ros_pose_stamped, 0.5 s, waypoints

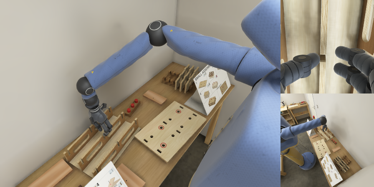R 758 157 139, -7 -4 -100, -97 -23 8, 24, tips 0 -24 176, 15 22 178, -15 22 178. Base. Camera 45 472 1083, 56 -49 -67, -70 -72 -5
pose: {position: {x: 0.7578, y: 0.1572, z: 0.1391}, orientation: {x: 0.784, y: -0.620, z: -0.016, w: 0.040}}
gripper: {position: 0.0237}
thumb: {thumb_x: 0.0000, thumb_y: -0.0239, thumb_z: 0.1760}
index: {index_x: 0.0152, index_y: 0.0223, index_z: 0.1785}
middle: {middle_x: -0.0152, middle_y: 0.0224, middle_z: 0.1778}
base: {forward: 0.0000, left: 0.0000, turn_left: 0.000}

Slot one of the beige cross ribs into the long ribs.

pose: {position: {x: 0.7475, y: -0.0346, z: 0.1553}, orientation: {x: 0.784, y: -0.620, z: -0.019, w: 0.033}}
thumb: {thumb_x: 0.0000, thumb_y: -0.0241, thumb_z: 0.1760}
index: {index_x: 0.0152, index_y: 0.0229, index_z: 0.1784}
middle: {middle_x: -0.0152, middle_y: 0.0219, middle_z: 0.1778}
base: {forward: -0.0001, left: 0.0001, turn_left: 0.001}
